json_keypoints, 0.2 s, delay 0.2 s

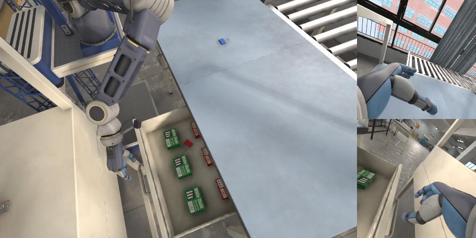R 177 -701 817, 16 -19 -97, -44 -89 10, 30, tips 12 10 105, 13 69 106, 5 36 62, -8 34 55. L 646 -19 1089, 28 -91 -30, -95 -32 6, 81, tips 13 10 103, 18 -89 104, 3 -89 105, -11 -90 102. Camera 341 -913 1395, 7 49 -87, 94 -34 -11
{"right": {"points": [157.6, -677.7, 933.0, 187.9, -678.4, 814.2, 165.9, -723.1, 819.5], "thumb": [12.4, 9.9, 104.6], "index": [12.5, 68.9, 105.7], "middle": [5.1, 36.5, 62.4], "ring": [-8.4, 34.0, 55.2]}, "left": {"points": [612.1, 90.7, 1125.0, 598.7, -34.4, 1092.1, 693.9, -2.7, 1086.0], "thumb": [12.6, 10.3, 103.3], "index": [17.8, -89.0, 104.3], "middle": [3.3, -89.5, 105.3], "ring": [-10.6, -90.1, 102.1]}}

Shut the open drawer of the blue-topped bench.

{"right": {"points": [127.9, -686.3, 858.5, 180.1, -693.3, 747.7, 142.4, -726.6, 743.6], "thumb": [12.5, 9.6, 104.6], "index": [12.6, 68.8, 105.8], "middle": [5.1, 36.5, 61.8], "ring": [-8.4, 34.0, 54.7]}, "left": {"points": [612.2, 90.6, 1124.9, 598.8, -34.6, 1091.9, 694.0, -2.8, 1086.0]}}
